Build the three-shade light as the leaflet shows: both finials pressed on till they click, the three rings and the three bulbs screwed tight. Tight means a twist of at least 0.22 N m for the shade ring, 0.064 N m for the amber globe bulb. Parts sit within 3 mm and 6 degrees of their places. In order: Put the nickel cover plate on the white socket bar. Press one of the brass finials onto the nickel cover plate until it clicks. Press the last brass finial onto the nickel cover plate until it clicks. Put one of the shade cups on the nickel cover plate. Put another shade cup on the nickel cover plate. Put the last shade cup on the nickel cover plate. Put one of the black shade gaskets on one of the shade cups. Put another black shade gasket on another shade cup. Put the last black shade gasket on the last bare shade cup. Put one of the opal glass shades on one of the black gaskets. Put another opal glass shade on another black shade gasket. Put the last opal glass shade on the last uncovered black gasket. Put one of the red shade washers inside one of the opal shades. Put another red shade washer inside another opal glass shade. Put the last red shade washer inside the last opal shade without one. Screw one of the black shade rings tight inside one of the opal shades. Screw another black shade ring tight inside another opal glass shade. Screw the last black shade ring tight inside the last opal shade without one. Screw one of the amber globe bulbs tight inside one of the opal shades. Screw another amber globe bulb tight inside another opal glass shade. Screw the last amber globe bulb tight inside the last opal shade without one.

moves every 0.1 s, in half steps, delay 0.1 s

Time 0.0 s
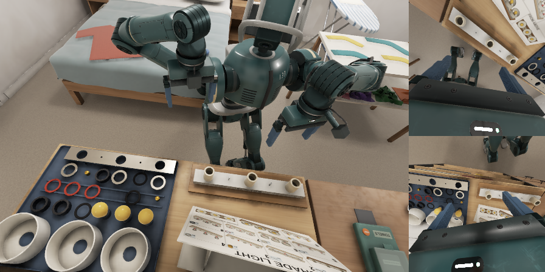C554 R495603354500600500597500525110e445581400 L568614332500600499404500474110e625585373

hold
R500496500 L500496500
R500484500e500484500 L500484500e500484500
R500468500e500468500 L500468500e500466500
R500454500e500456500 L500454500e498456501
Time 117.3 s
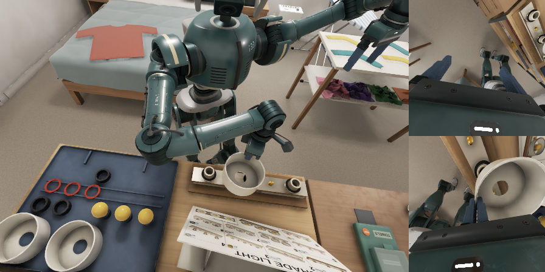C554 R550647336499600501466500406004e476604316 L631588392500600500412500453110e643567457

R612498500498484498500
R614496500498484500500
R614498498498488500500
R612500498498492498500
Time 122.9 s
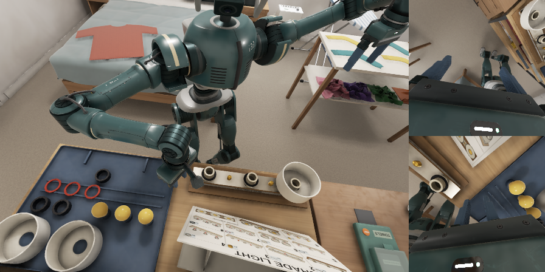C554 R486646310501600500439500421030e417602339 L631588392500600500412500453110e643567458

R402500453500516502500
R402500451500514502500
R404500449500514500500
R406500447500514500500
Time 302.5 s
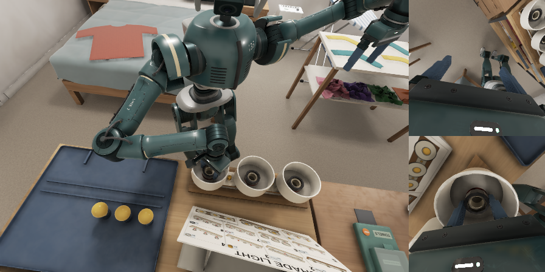C554 R514665328500600500429500571052e440622326 L631587392500600500412500453110e643567458

R502500500500498500514
R502500500500498500508
hold
hold
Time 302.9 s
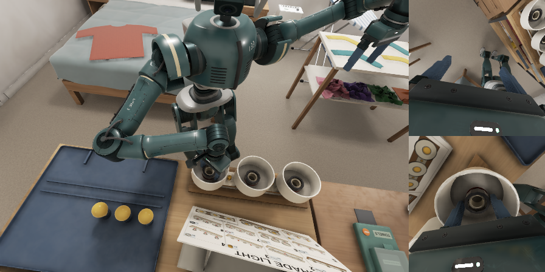C554 R514665328500600500429500570060e441622326 L631588392500600500412500453110e643567458

R498500500500492500500
R498500500500456500500
R500500500500418500500
R500500500500398500500
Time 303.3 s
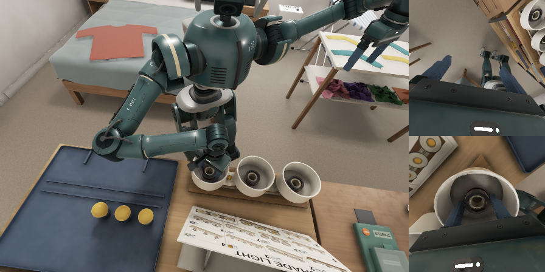C554 R514665328500600500411500545060e440622326 L631588392500600500412500453110e643567458

R500500500500394502500
R500500500502394502500
R500500500502394500500
R500500500502394500500
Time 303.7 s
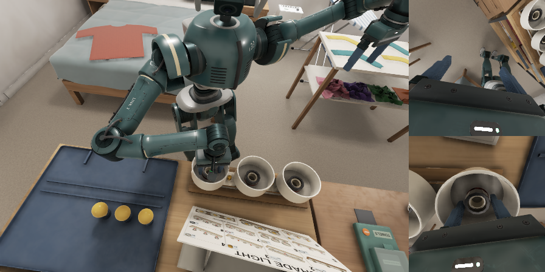C554 R514665329500600500402500478060e440621326 L631588392500600500412500453110e643567458

R500500500500394500500
R500500500500394500500e498488498
R498500500500394500500
R500500500502394502500
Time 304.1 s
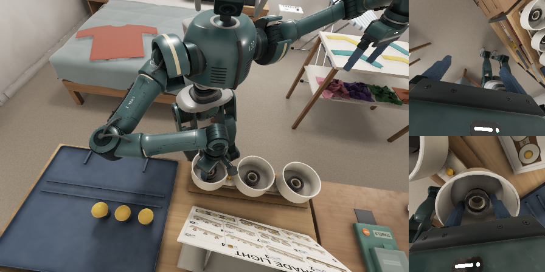C554 R514665329500600500446500416060e440619326 L631587392500600500412500453110e643567458

R500500500502394502500
R500500500502394500500
R500500500500394500500
R500500500500394500500
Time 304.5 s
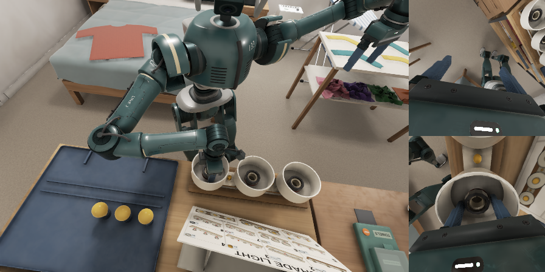C554 R514665329500600500522500402060e440617325 L631588392500600500412500453110e643566458

R500500500500394500500e500488498
R500500498502394502500
R500500498502394502500
R500500500502394500500
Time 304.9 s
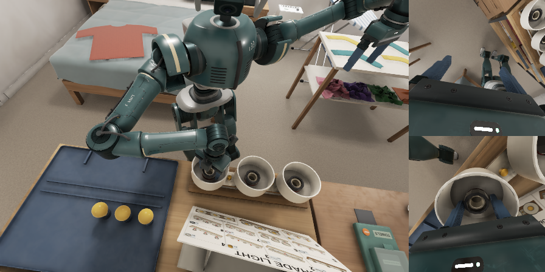C554 R514665328500600500589500455060e440615325 L631588392500600500412500453110e643567458

R500500502500394500500
R500500500500394500500
R500500500502394502500
R500500500502394502500
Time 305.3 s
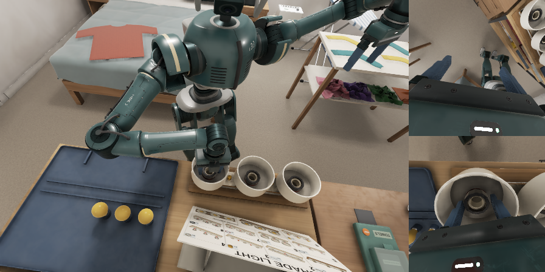C554 R514665328500600500598500522060e439614325 L631588392500600500412500453110e643567458

R500500500500402500500e500486498
R500500500500438500500
R500498500500476500500
R500500500
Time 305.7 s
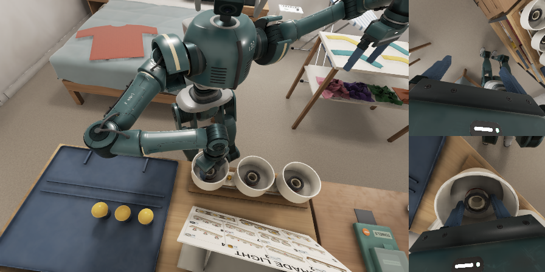C554 R514665329500600500570500571060e439612324 L631588392500600500412500453110e643567458

hold
R500500500500502500497
R500500500
R500500500500500500497
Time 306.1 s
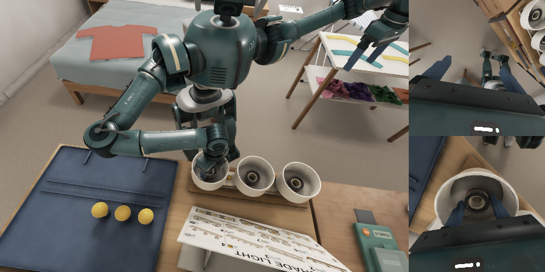C554 R514665329500600500570500571057e439612324 L631588392500600500412500453110e643567458

hold
R500500500500500500497
hold
R500500500500500500497
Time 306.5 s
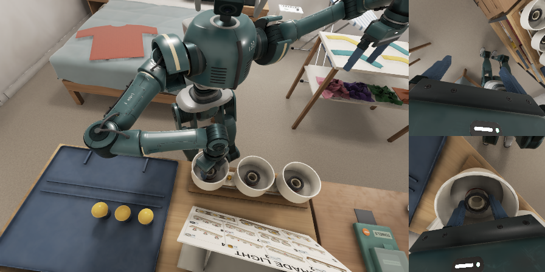C554 R514665328500600500570500571052e439612324 L631588392500600500412500453110e643567458

hold
R500500500500508500500
R500500500500546500500
R500500500500588500500
R500500500498608500500
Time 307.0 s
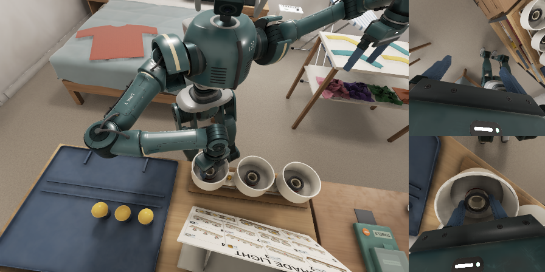C554 R514665328500600500584500554052e439613324 L631588392500600500412500453110e643567458

R500500500498612500500
R500500500498612498500
R500500500500612498500
R500500500500614498500
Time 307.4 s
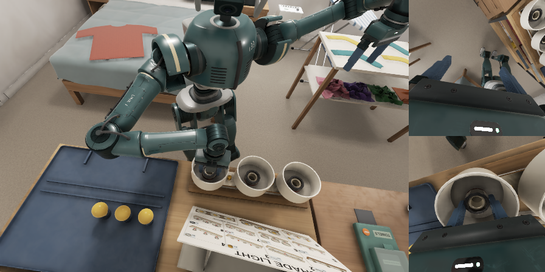C554 R514665328500600500594500465052e439615325 L631588392500600500412500453110e643567458

R500500500498614500500
R500500500498612500500
R502500500498612498500e500502500
R502500500498612498500
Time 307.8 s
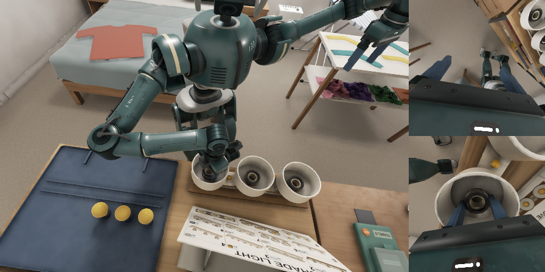C554 R514665328500600500546500411052e440617325 L631588392500600500412500453110e643567458

R502500500498612498500
R502500500498612498500
R502500500498612498500
R502500500498614498500
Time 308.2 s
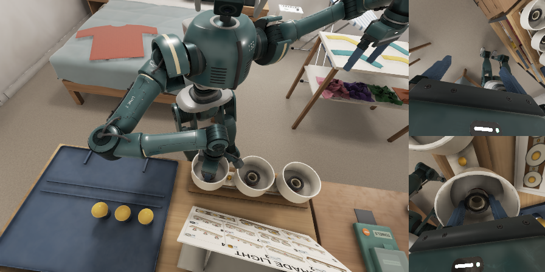C554 R514666329500600500466500406052e440618325 L631587392500600500412500453110e643567458

R502500500498614500500
R502500498498612500500
R502500498498612500500e500502500
R502500498498612500500
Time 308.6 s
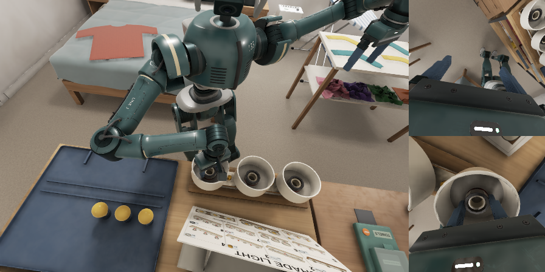C554 R514666329500600500407500462052e440620326 L631587392500600500412500453110e643567458

R502500498498612500500
R502500498496614500500
R502500498496606500500
R502500500498566498500
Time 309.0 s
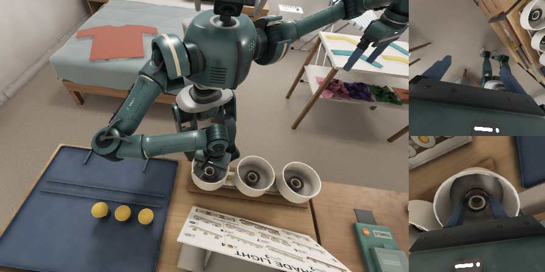C554 R514666329500600500410500543052e440621326 L631588392500600500412500453110e643567458

R502500500500526498500
R502500500500506500507
hold
hold
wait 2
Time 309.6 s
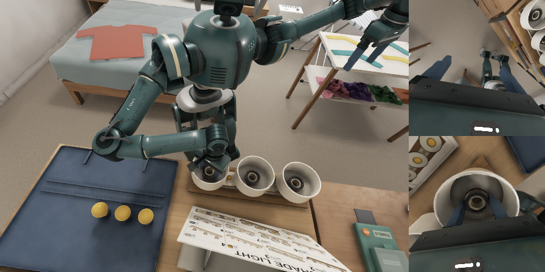C554 R514666328500600499420500559053e440622327 L631587392500600500412500453110e643567458

R502500500500500500515
hold
hold
hold
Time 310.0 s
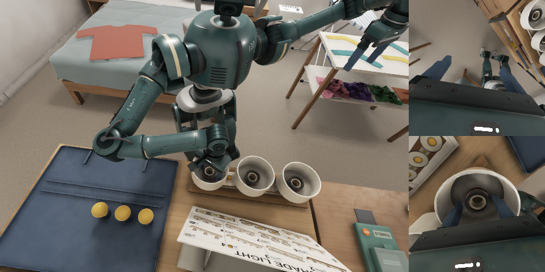C554 R514666328500600499420500559068e440622326 L631588392500600500412500453110e643567458

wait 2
R500484500
R498464500
R498440500e503470490
R490428495e495446488
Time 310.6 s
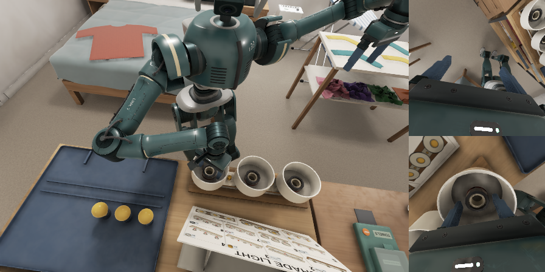C554 R514661328500600499420500559068e441619325 L631588392500600500412500453110e643567458

R464432481500496500500
R438448469502486500500
R431470465502464500500
R437486467502444500500
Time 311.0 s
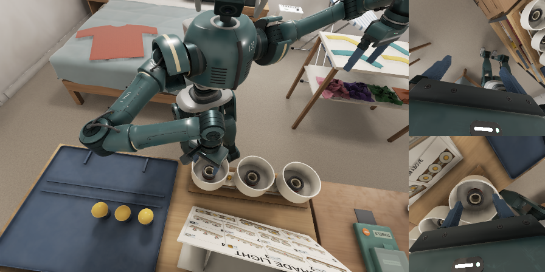C554 R507648325500600499417501556068e434611327 L631588392500600500412500453110e643567458

R444496470500432502500
R446498470500430502500
R448500470500428500500
R448500472500428500500
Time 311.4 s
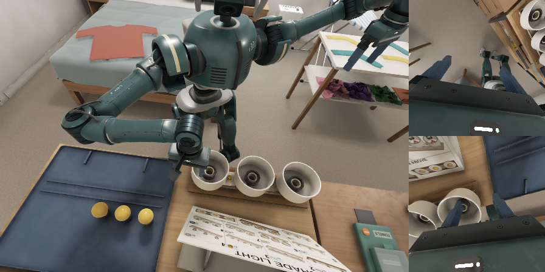C554 R494647318500600500401500513068e423608334 L631588392500600500412500453110e643567458

R448500472500428500500
R448500470500428500500
R448500470500430500500
R449500468500430500500
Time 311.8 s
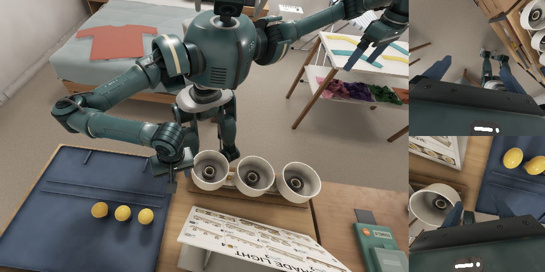C554 R483646312500600500408500461068e415606341 L631588392500600500412500453110e643567458

R451500467500428500500
R451500466500428500500
R453500461500428500500
R457502457500430500500
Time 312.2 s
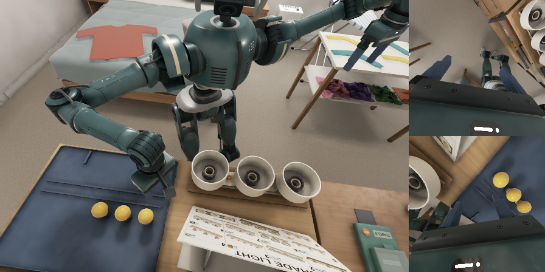C554 R472646304501600500440500420068e411604346 L631588392500600500412500453110e643567458

R462506447500434502500
R469512440500444502500
R482534449500466500500
R490554467e506506494
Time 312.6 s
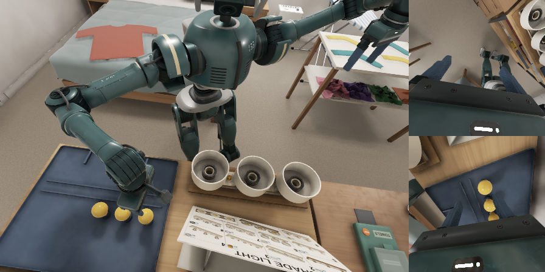C554 R463648292500600500486500401068e412605345 L631588392500600500412500453110e643567458

R495552486e502500498
R498534496498500500500
R500516500
R500506500
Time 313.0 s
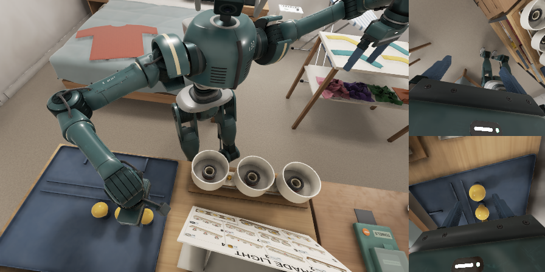C554 R462657289500600500489500401068e412605344 L631588392500600500412500453110e643566458

hold
hold
hold
R500518500
R500538498
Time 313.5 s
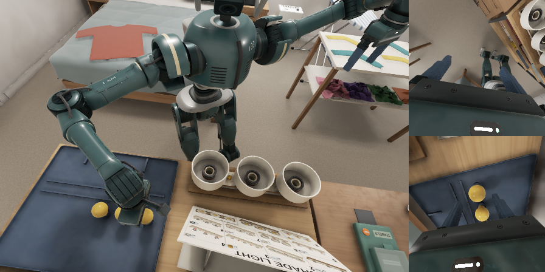C554 R462658289500600500489500401068e412605345 L631588392500600500412500453110e643567458

R500552498
R500556500
R500546500
R500530500
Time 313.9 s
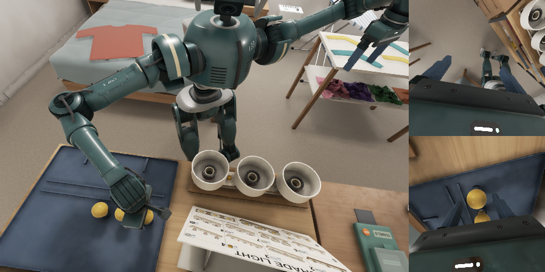C554 R462668289500600500489500401068e412607344 L631588392500600500412500453110e643566458

R500514500
hold
hold
R500500500500500500474
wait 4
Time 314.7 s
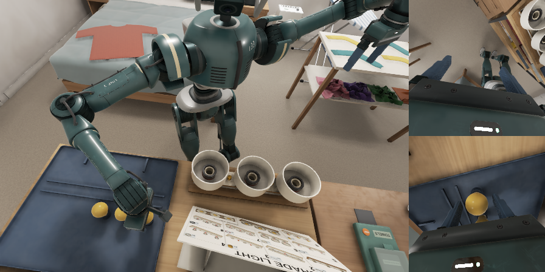C554 R462672289500600500489500401068e413608344 L631588392500600500412500453110e643566458

hold
hold
hold
hold
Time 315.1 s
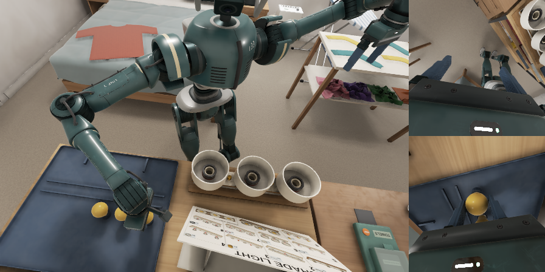C554 R462672289500600500489500401047e413608344 L631588392500600500412500453110e643566458

hold
R500500500500500500495
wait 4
R500480500
R500458500
R500434500
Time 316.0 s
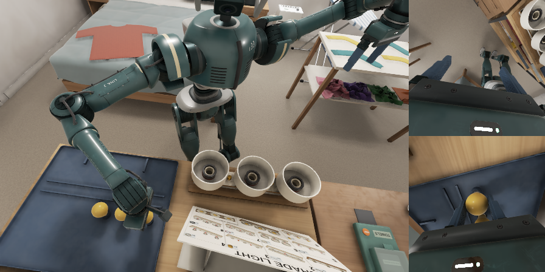C554 R462669289500600500489500401047e412607344 L631588392500600500412500453110e643567458

R500414500
R500398500
R502394506
R520408527500496500500
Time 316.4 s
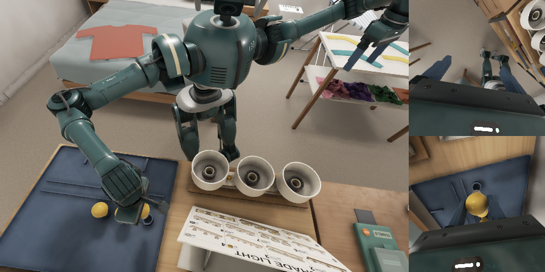C554 R462650289500600499488499401047e412605344 L631588392500600500412500453110e643566458

R542432547500492500500
R568464557500478502500
R588488556502460502500
R602500545502442500500
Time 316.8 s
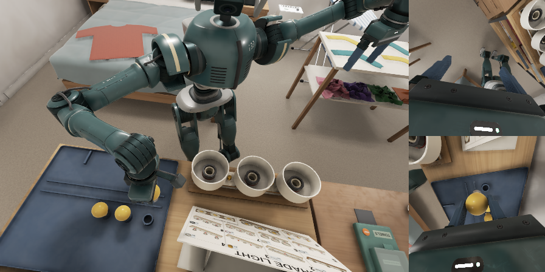C554 R473638299500600499501499400047e414603342 L631587392500600500412500453110e643566458

R607500534502430500500e562512445
R608500526500426500500e574502442
R610500522500426500500e574488446
R610500518500426500500e581480450
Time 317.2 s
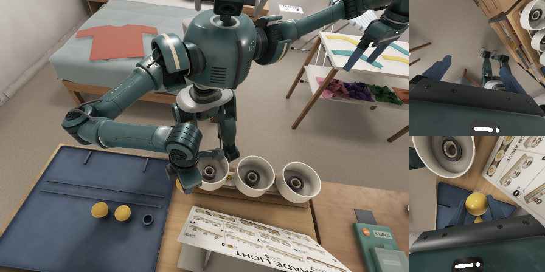C554 R496638306500600499550500413047e427606331 L631588392500600500412500453110e643566458

R609500516500426500500e585474456 Le500500500
R609500516502426500500e589474459
R609500516502426500500e594470469
R611500514500426498500e596478475
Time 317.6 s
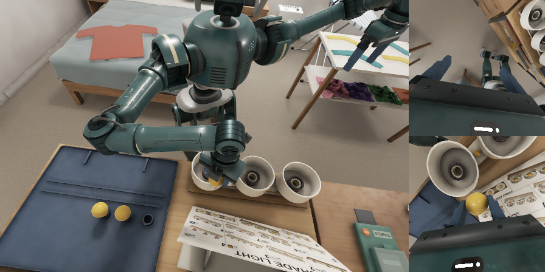C554 R520638309499600500588501452047e445601321 L631588392500600500412500453110e643567458

R611498512500426498500
R609500512500426500500
R609498512500424500500
R609500512500424500500
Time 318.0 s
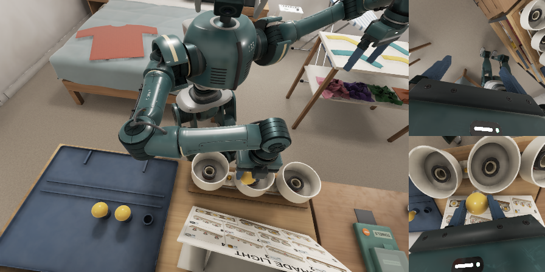C554 R544638312500600500600500506047e468598316 L631587392500600500412500453110e642567458

R611500512500426500500
R611500512500426500500
R611500512500428498500
R611500512500436498500
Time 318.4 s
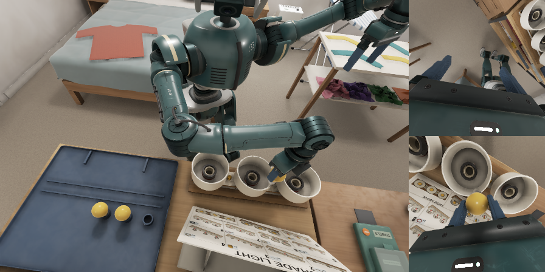C554 R567638315499600500581500558047e491596319 L631588392500600500412500453110e642567458

R611500510498448498500
R601500509498468500500
R587502508498486498500
R563502505498496498500
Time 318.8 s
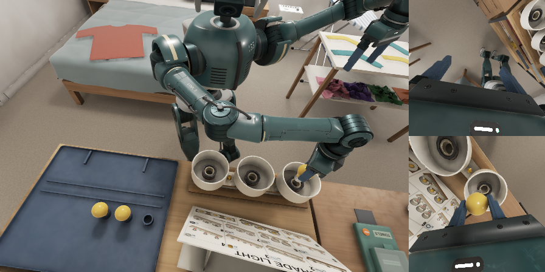C554 R590638318499600500559500581047e515594330 L631588392500600500412500453110e642567458

R538504503
R518504499
R504502498
hold
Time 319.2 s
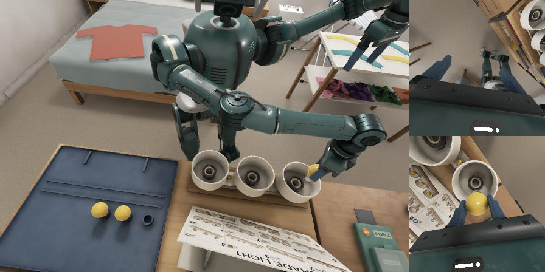C554 R597639318500600499558501582047e525593338 L631588392500600500412500453110e642567458

hold
hold
R496512504
R490526507
